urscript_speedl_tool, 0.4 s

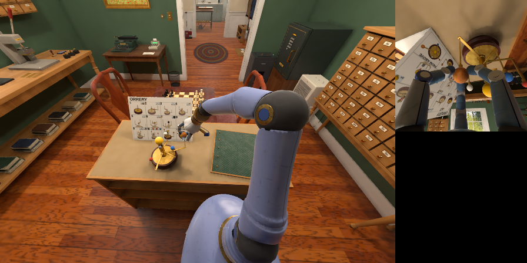R -78 565 496, -48 87 15, -71 -28 -65, 25, tips 0 -22 147, 19 10 146, -17 9 147. Base. Camera 740, 0 74 68, 100 0 0

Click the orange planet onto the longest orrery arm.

speedl(in_tool([0.001, -0.001, 0.001, 0.00, 0.00, 0.00]), a=5)
rq_move(171)
set_thumb([0.000, -0.032, -0.003])
set_index([0.031, 0.017, 0.002])
set_middle([-0.031, 0.018, -0.003])
set_base([0.000, 0.000, 0.000])
